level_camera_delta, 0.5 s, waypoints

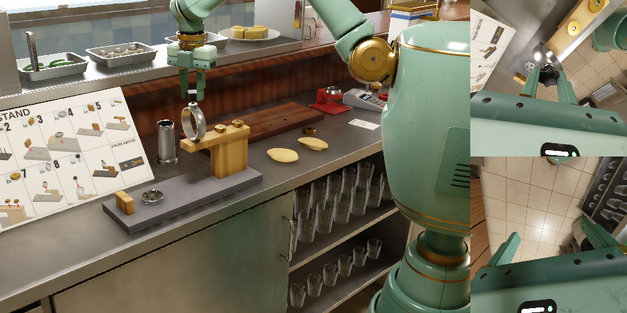R 955 375 1331, 0 100 0, -92 0 39, 110. L -102 378 1139, -1 100 0, 93 1 -37, 31. Base. Camera 1557, 0 43 90, 100 -1 0

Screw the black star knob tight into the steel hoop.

R500500500 L500501500500499500531 B500500500
